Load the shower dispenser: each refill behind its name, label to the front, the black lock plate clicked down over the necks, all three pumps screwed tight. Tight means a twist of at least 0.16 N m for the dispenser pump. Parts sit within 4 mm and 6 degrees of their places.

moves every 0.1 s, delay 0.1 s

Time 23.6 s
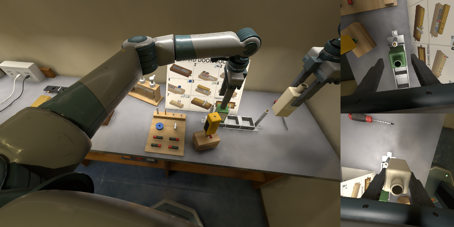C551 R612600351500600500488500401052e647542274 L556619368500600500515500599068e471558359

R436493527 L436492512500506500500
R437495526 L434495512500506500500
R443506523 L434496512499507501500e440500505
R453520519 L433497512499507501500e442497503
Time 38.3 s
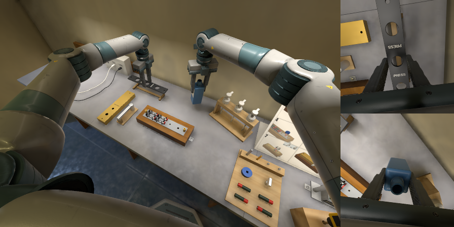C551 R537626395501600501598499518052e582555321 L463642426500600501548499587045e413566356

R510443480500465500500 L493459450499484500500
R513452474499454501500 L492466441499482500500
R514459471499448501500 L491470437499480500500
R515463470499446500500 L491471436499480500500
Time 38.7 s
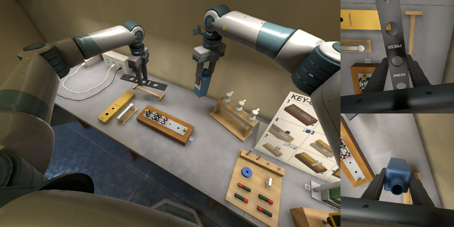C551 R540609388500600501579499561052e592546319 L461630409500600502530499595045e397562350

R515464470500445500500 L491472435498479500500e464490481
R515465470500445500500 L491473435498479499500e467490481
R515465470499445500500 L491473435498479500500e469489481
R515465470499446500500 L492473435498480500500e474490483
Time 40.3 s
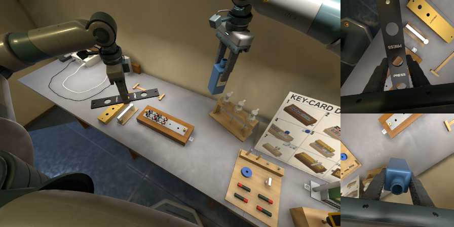C551 R549588370500600500473500596052e609536310 L453609359500600500473500596045e373553335

B500497495
B500493484
B500487473
B500482462
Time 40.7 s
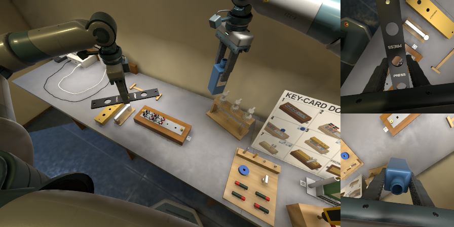C551 R550588370500600500473500596052e611536310 L454609359500600500473501596045e374553335

B499477453
B499474444
B499470437
B498468430
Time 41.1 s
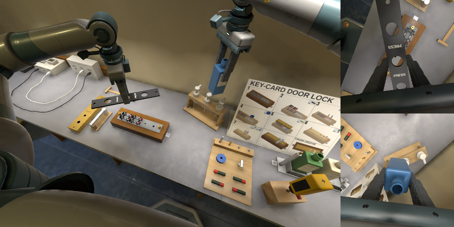C551 R550588370500600500473500596052e610536310 L453609359500600500473500596045e373553335

B498466426
B498464424
B498463423
B498464423
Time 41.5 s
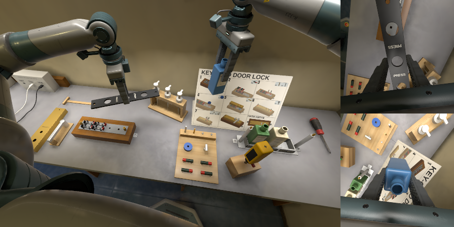C551 R549588370500600500473500596052e609536310 L453609358500600499473501596045e373553334

B498466426
B498468431
B498471437
B499474444
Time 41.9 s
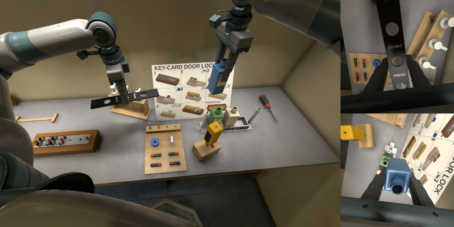C551 R549588370500600500473500596052e608536310 L452608359499600499473500596045e372553334

B499478452
B499482462
B500487472
B500492484
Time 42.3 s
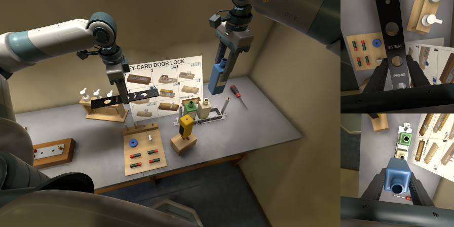C551 R549588370499600500473499596052e608536311 L452608359499600500473500596045e372553335

hold
hold
hold
hold
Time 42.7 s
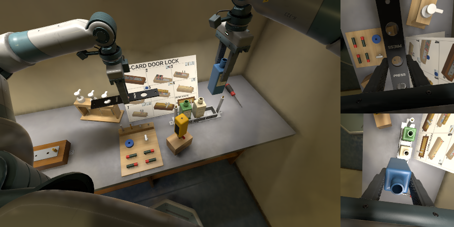C551 R549588370500600500473500596052e609536311 L453609359500600500473500596045e373553335

hold
R503498498
hold
hold
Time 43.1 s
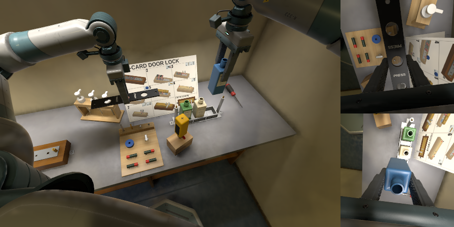C551 R549588370500600500473500596052e609536310 L453609359500600500473500596045e372553335

hold
hold
hold
hold
R507507506
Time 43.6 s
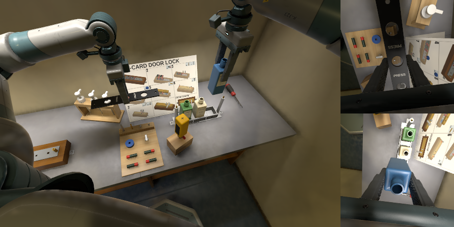C551 R549588370500600500473500596052e609536310 L453609359500600500473500596045e373553335

R513517515
R518530523500501500500
R520537525
R517543520
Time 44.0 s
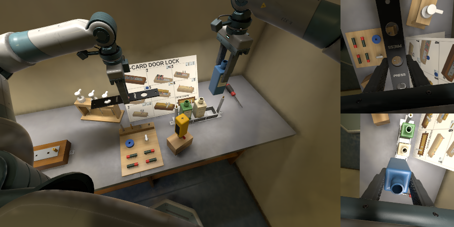C551 R553595376500600500474500596052e608541312 L453609359500600500473500596045e373553335

R512546513
R507548505
R503549501
R501549499
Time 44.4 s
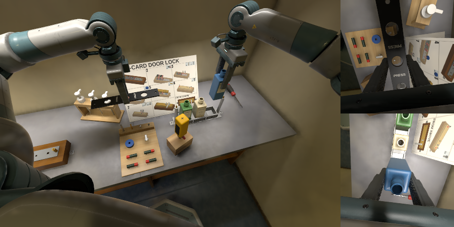C551 R557612381500600500474500597052e608550312 L453609359500600500473500596045e373553335

R501548498
R500544498
R500537498
R501524498
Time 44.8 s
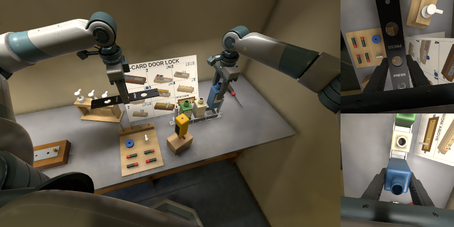C551 R557628381500600500474500597052e608559312 L453609359500600500473500596045e373553335

R501511498500500500500
hold
R500498498
hold
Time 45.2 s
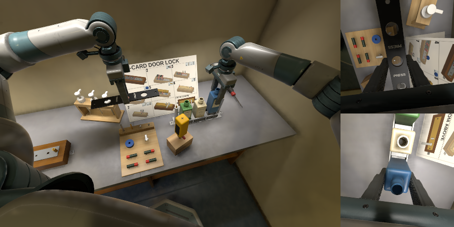C551 R557633381500600500474500597052e608561312 L453609359500600500473500596045e373553335

hold
hold
hold
R501497498
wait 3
R500502498
R500507498
R500512498
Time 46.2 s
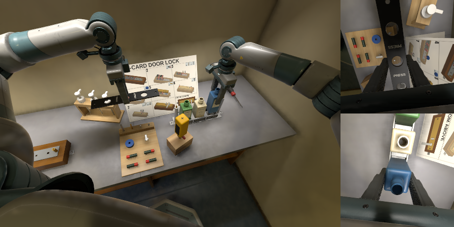C551 R557634381500600500474500597052e608562312 L453609359500600500473500596045e373553335

R500513498
R500514498
R500515498
R501516498
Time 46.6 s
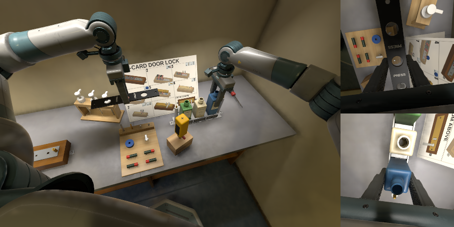C551 R557639381500600500474500597052e607565311 L453609359500600500473500596045e373553335

R501514498
R501509498
hold
hold
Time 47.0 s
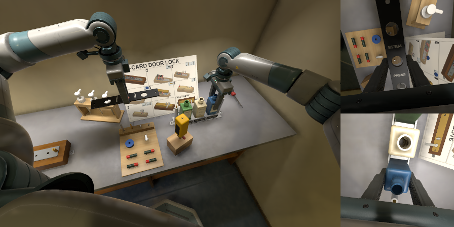C551 R557644380500600500474500597052e607567311 L453609359500600500473500596045e373553335

hold
R501499498500500500516
hold
R501499498
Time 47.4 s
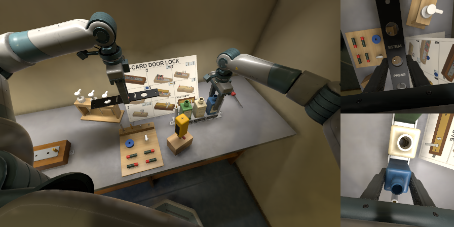C551 R557644380500600500474500597068e607567311 L453609359500600500473500596045e373553335

hold
hold
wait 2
R500482498 L507486500
R501464498 L515475501
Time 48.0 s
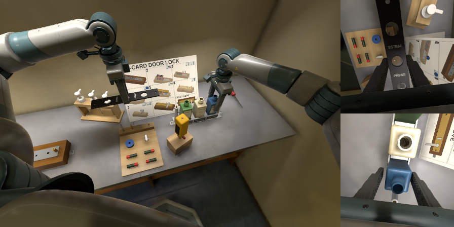C551 R557644380500600500474500597068e607567311 L453609359500600500473500596045e373553335

R501446498 L532474505
R505439495 L547483508
R516445486 L559492510
R530457474 L563497511
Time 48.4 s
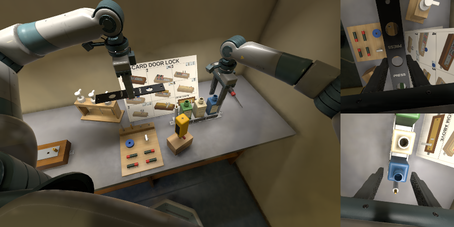C551 R558627380500600501474499597068e611556311 L464602361500600499473501596045e386551345

R542473463 L564498510
R549484456 L565499510e559498529
R552491453 L564499510
R553494452 L564500511
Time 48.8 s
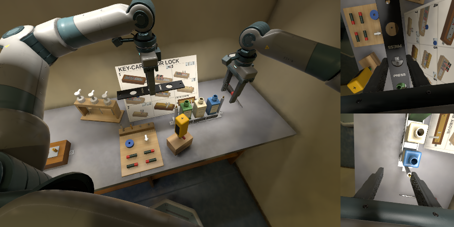C551 R571617368500600501474499597068e627553299 L485601365499600499473501596045e406550355

R552495453 L563500511501501499500
R552496453 L563500511
R553496453 L563500511
R553495452 L563499511
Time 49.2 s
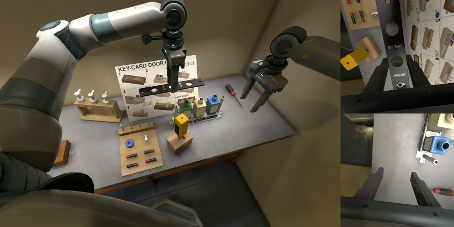C551 R589616353500600501474499597068e643552282 L507602370499600499474501597045e427550361

R552495452 L563499511
R551495453e531497447 L561501511e562497503
R547495457e526496450 L555510510e556501500
R541495462e520495456 L546522509
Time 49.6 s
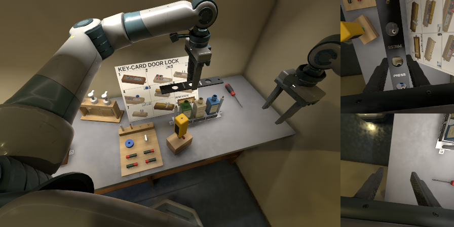C551 R607615337500600501474499597068e654552263 L528603374499600499474501597045e448550362

R526497475e513498472 L530535506
R512497487e505499489 L514544503
Re501500500 L503546501
L498541501
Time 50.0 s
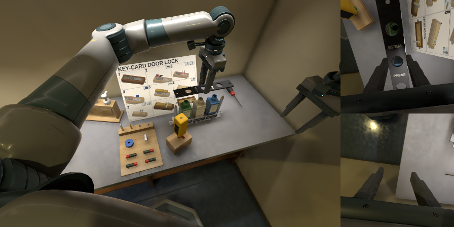C551 R615613329499600501474499597068e657550255 L538614376499600500474500597045e454556362

L498526500
hold
L499503498
hold
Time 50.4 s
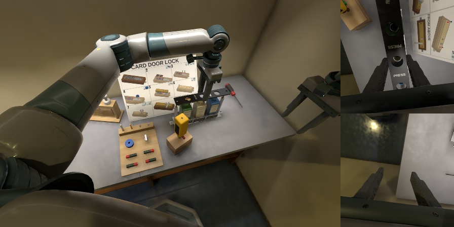C551 R616613329500600500474500597068e658550255 L539623376500600500474500597045e455560361

L498499499
hold
hold
hold
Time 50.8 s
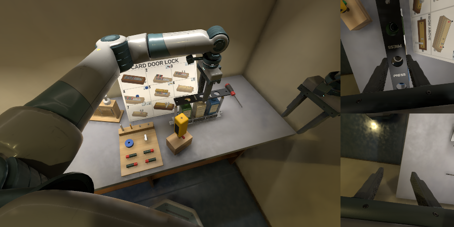C551 R616613329500600500474500597068e658550255 L538623376500600500474500597045e454560362

R498499500 L498498500
R497499500 L497498500
hold
R498499500 L498499500
hold
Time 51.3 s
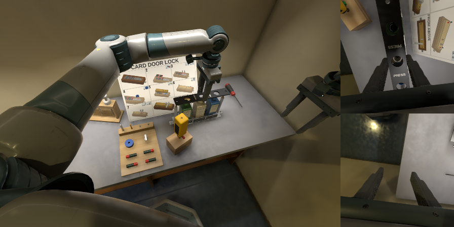C551 R615613329500600500474500597068e658550255 L538623376500600500474500597045e454560362

hold
hold
L498504500
L497509500
L496513500
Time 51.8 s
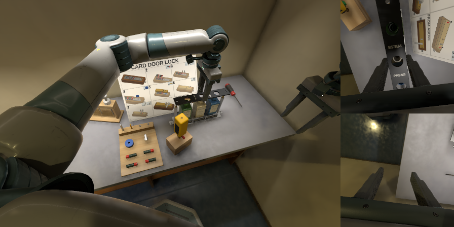C551 R615613330500600500474500597068e658550255 L538624376500600500474500597045e454561362

L497515499
L498515499
L499514499
L499511499
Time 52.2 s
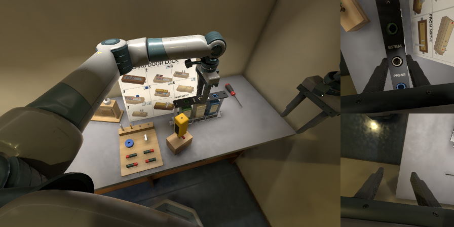C551 R615613329500600500474500597068e658550255 L538629376500600500474500597045e454564361

L499510499
L499510499
L499509499500500501500
hold
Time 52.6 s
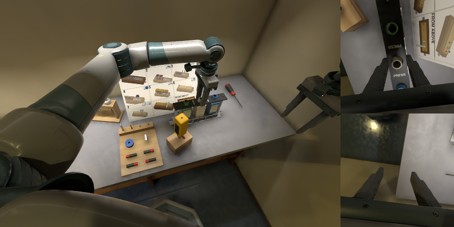C551 R615613330500600500474500597068e658550255 L538633376500600500474500597045e454566361

L499505500
hold
hold
L499501500
L499499500
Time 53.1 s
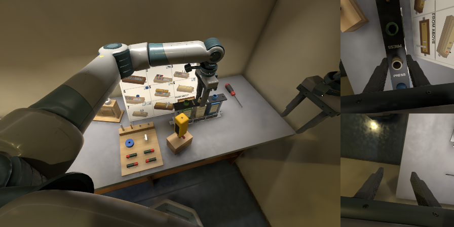C551 R616613330500600500474500597068e658551256 L538633377500600500474500597045e454566361

L499498500
hold
hold
L499499499500500500500
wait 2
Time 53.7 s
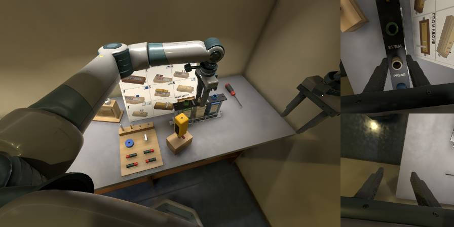C551 R615613330500600500474500597068e658550255 L537633376500600500474500597045e454566361

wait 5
L499499499500500500515
hold
hold
hold
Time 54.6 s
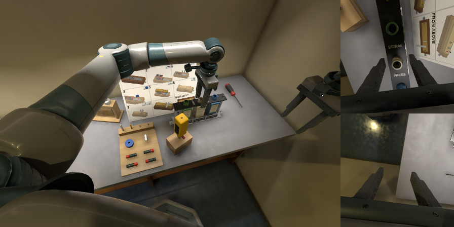C551 R615613329500600500474500597068e658550255 L537633376500600500474500597060e454566361

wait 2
L499483500
L497466500
L489451500500496500500
L477449500500491500497
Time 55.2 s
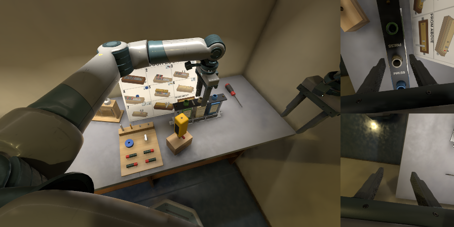C551 R615613329500600500474500597068e658550255 L537626376500600500474500597060e453562361

L459461500500483500500
L444475500500476500500e450490501
L434487500500472500500e441496498
L431491500500470500500e438498495
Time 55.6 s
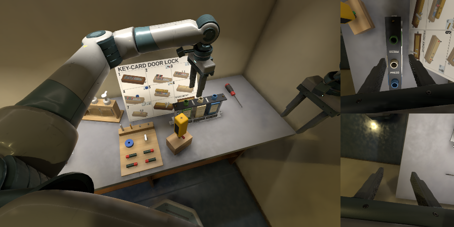C551 R615614330500600500474500597068e657550255 L523614377500600501454500589057e437557362

L431493500499470501500e438497492
L431493500499470501497
L432493500499470501500
L432493500500470500500
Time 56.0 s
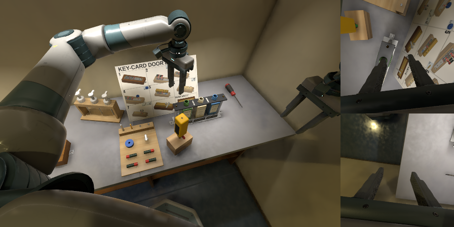C551 R615613330500600500474500597068e658550255 L501611377500600500426500567054e415556359

L431493499500470500500
L431493499499470500500
L431493500499471500500
L432493500499471501496
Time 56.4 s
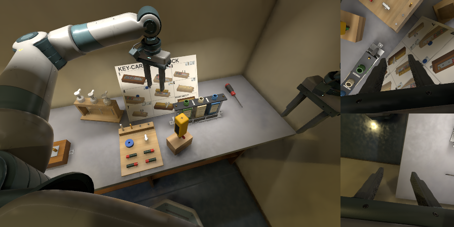C551 R616613330500600500474500597068e658550255 L478609377500600500407500537054e395555351

L432493500500470501500
L432493499500470501500e451494467
L432493500500470500500e453493465
L432492500500470500500e456492464
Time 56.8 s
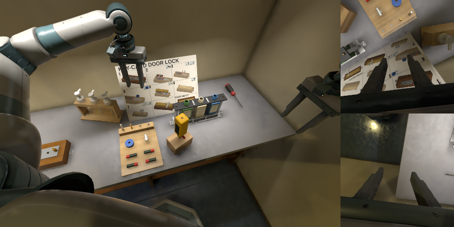C551 R616614330500600500474500597068e658550255 L454608378500600500400500503050e377554339

L432492500500470500500
L433494500500471500497
L437502500500473500500
L445513499500476501500
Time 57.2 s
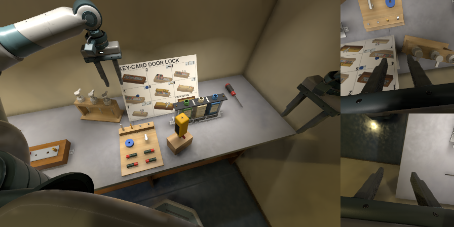C551 R616613330500600500474500597068e658550256 L432605378500600500405501468047e363552326

L462525499500483501500
L480530499
L493523499
L499512499
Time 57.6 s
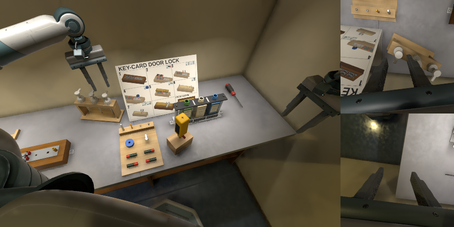C551 R616613330500600500474500597068e658550256 L419613379500600500413500451047e358554320

hold
L500500498500500500500
hold
L500499499
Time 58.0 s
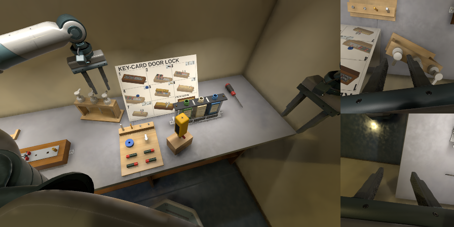C551 R616613330500600500474500597068e658550256 L419615378500600500413500451047e358554319

L500504499500501500500
L500514498500503500500
L499526497500504500500
L499534497
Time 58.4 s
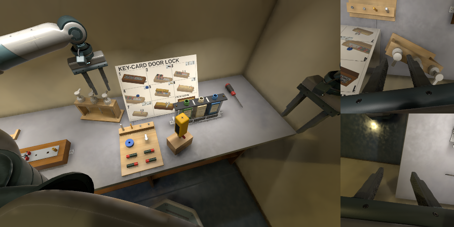C551 R616613330500600500474500597068e658550256 L419618378500600500412500452047e358555319

L500535498
L500531499
L501525499
L500521499
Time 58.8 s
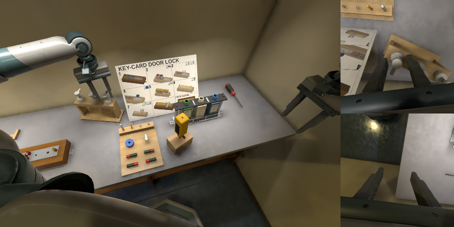C551 R616613330500600500474500597068e658550256 L419630378500600499411499454047e358558319

L500515499
hold
L500503499
hold
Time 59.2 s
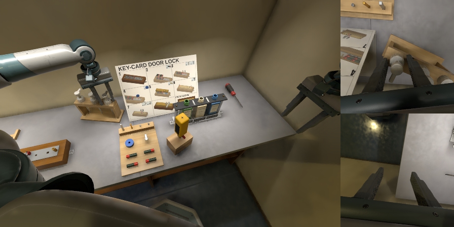C551 R616613330500600500474500597068e658550256 L419635378500600499411500454047e358559319

L500499498500500500477
hold
hold
hold
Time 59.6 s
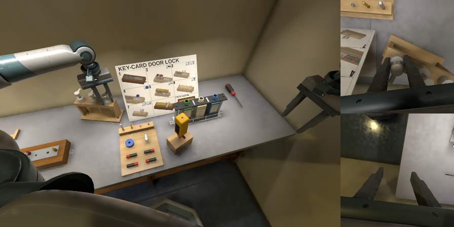C551 R616613330500600500474500597068e658550256 L419635378500600499411500454033e358559319

hold
hold
hold
L501499499
L502499498e502497503
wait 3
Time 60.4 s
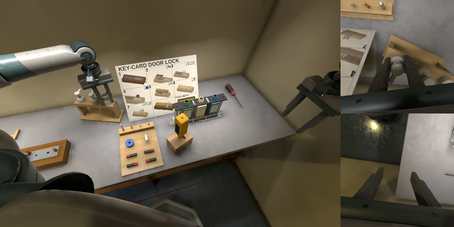C551 R616613330500600500474500597068e658550256 L419635378500600500411500454033e358559319

hold
L501482499
L501463499
L501445499
L500436498
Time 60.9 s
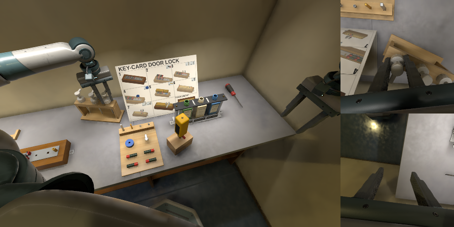C551 R616613330500600500474500597068e658550255 L419628378500600500411500454033e358557319

L500432498
L501431499
L507433499
Re500501502 L517439499e516483520
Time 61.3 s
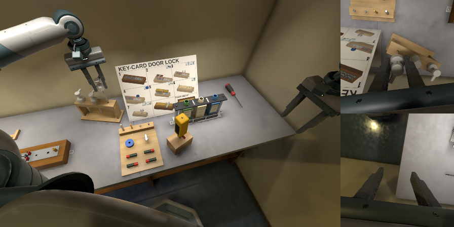C551 R616613330500600500474500597068e658550256 L419606378500600500411500454033e359552321

L535457500500498500500
L552475500500497500500
L564490500500497500500
L569497500500497500500
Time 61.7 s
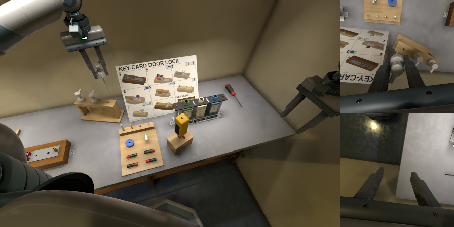C551 R616614330500600500474500597068e658551256 L432592378500600500412500452033e368548331

L570499501500497500500
L569500500500496500500e549491538
L569500500500496499500e549484534
L569499500501496499500
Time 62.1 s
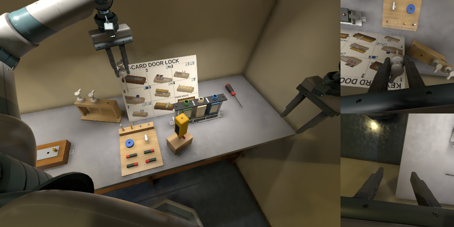C551 R616613330500600500474500597068e658551255 L455592379499600499414499448033e384546344

L569499500501497499500
L568500500501497499500
L568501501500497499500
L568501501500496500500
